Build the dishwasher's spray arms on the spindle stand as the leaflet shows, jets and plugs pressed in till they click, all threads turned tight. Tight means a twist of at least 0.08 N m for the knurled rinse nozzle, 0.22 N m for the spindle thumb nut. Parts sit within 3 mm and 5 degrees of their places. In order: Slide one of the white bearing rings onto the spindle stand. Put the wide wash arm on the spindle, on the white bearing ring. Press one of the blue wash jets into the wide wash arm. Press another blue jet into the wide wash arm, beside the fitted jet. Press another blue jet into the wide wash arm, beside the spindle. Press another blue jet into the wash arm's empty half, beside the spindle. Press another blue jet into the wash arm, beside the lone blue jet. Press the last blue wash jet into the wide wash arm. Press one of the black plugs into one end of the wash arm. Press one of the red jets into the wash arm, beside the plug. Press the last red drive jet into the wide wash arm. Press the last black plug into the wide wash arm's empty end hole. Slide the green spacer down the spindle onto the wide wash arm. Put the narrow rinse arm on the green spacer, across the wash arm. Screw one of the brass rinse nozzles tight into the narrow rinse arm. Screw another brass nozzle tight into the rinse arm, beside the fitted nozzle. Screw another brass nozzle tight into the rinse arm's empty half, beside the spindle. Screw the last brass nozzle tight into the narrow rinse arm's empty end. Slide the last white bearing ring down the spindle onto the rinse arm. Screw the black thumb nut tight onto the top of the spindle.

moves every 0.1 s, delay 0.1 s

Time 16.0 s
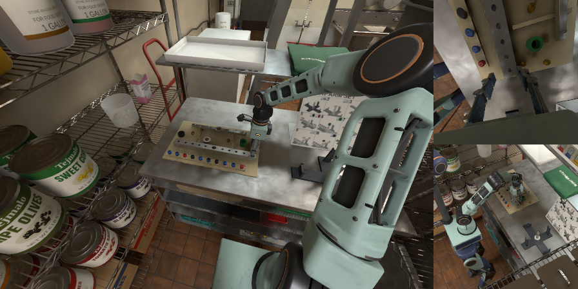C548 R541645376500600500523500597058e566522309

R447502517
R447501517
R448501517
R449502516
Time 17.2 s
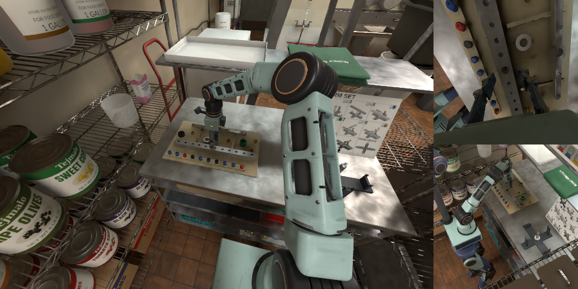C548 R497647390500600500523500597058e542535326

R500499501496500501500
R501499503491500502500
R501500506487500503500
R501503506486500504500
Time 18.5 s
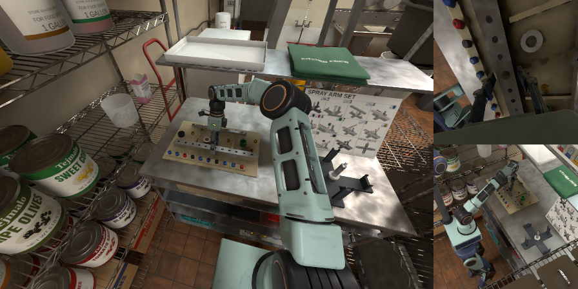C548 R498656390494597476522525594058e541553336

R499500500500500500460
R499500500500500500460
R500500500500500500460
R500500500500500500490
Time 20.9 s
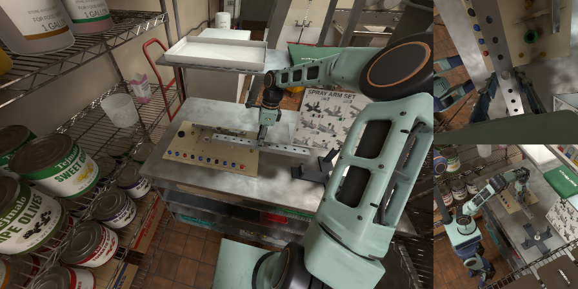C548 R552632376496599486522514596043e571525309

R549487488502501498500e517491478
R549487487502500498500e516493478
R550488487502500499500e514493479
R550490487502500499500
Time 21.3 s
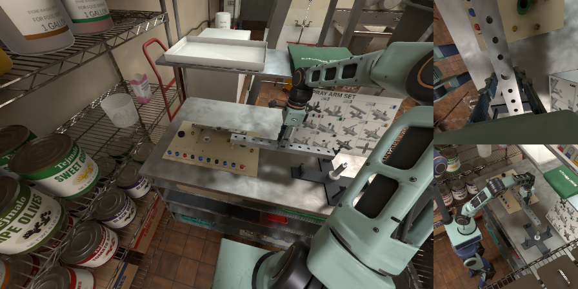C548 R574627370497599490523510597043e578520299

R550492488502500499500
R550493488502501499500
R550494487503501499500
R550494487503500499500
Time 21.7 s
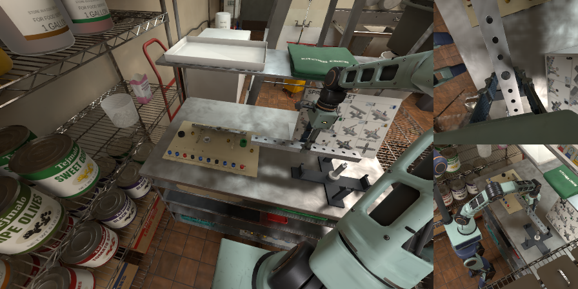C548 R596624365498600494523507597043e584518290

R550494487502500499500
R550495488502501499500
R549495488502501498500
R546494488503500498500
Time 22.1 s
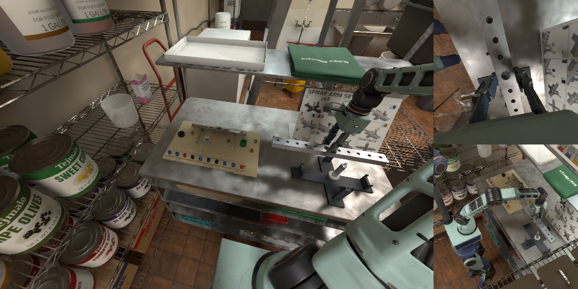C548 R618622359498600497523503597043e591520284

R534495491
R521497495e509505494
R509498498
R502498499
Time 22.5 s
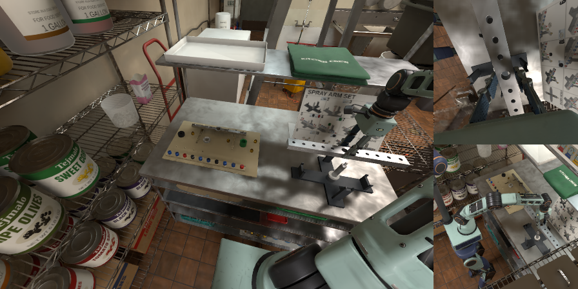C548 R631621356500600500523500597043e596522281

hold
hold
R500499500
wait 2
R501499489
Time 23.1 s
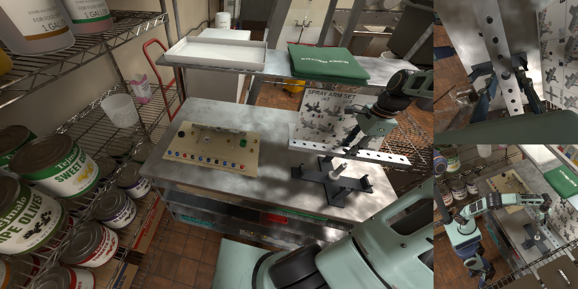C548 R631621355500600500523500597043e596522280

R502500478
R503505476
R502512482
R501515491
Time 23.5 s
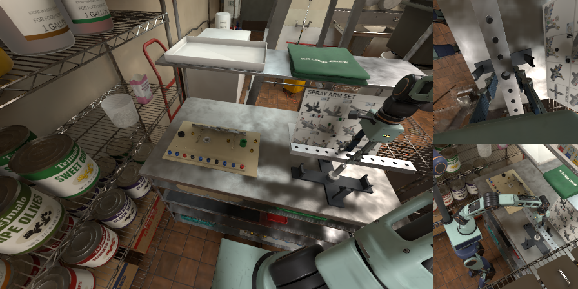C548 R632622349500600500523500597043e595520276

R501513497
R500509500
R500507500
R500504500
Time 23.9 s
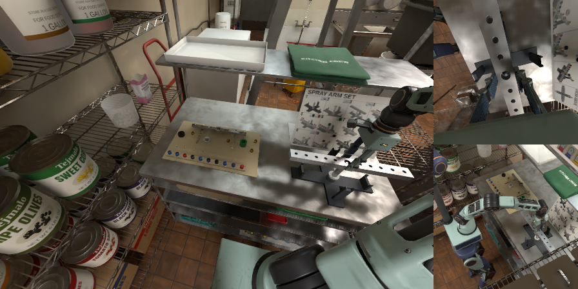C548 R633629346500600500523501597043e597521275

hold
hold
hold
hold
R500509500
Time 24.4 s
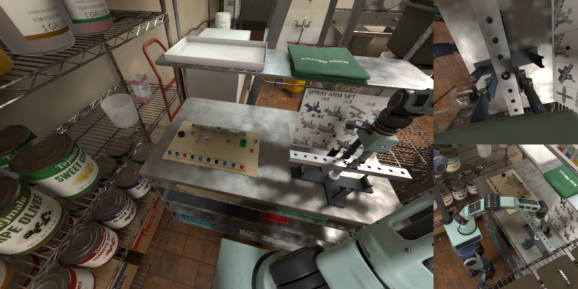C548 R633630346500600500523500597043e597521276

R500521500
R500527500
R500525500
R499520500
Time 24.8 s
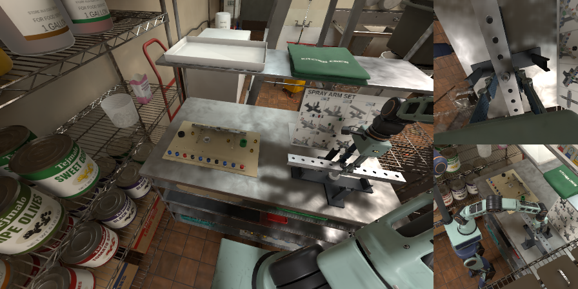C548 R633638346500600499523501597043e599524278

R500514500
R500511499
R500509500
R499505500
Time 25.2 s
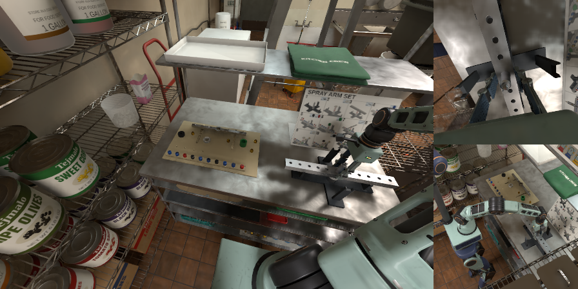C548 R633646346500600500523501597043e602528280

hold
hold
R499502500499500501510
R499502500499500501509
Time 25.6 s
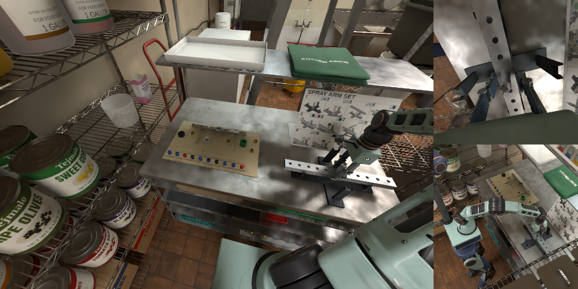C548 R633647346500600500523500597043e602528280

hold
hold
hold
hold
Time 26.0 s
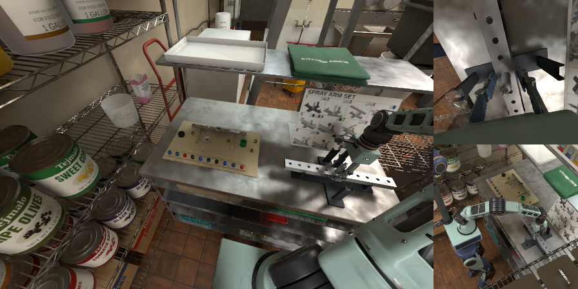C548 R633647346499600499523501597053e602528280

R500487500500500500496
R497474500
R483470502
R468476504
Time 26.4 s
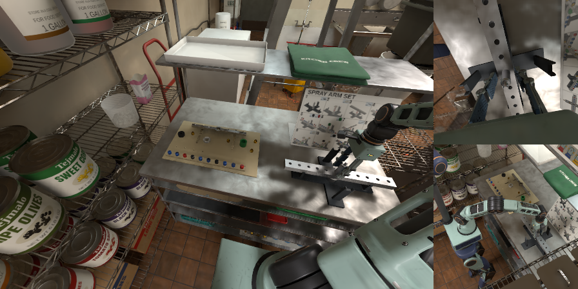C548 R631640346499600500523501597049e600526279

R457488507
R452500508500500500500e483489504
R450505508
R450505508
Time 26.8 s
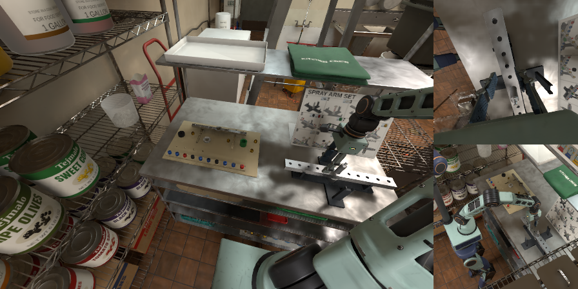C548 R612636349500600500523500597049e592518279

R451505508
R450506508
R450505508
R450505507
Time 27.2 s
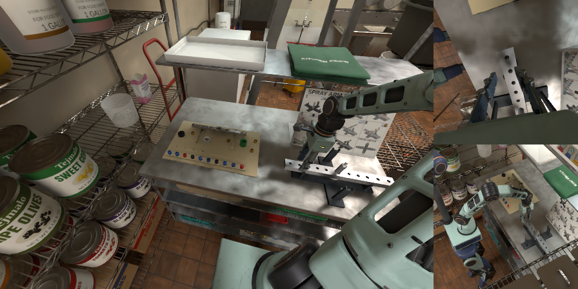C548 R590638353500600500523500597049e584514284

R449505508
R450504508
R449504508
R449504508
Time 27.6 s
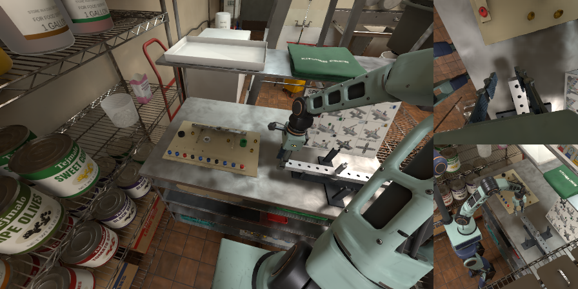C548 R568640357500600500523500597049e576513290

R450504508
R450504508e485503516
R450504508e484504517
R450503508e482505517
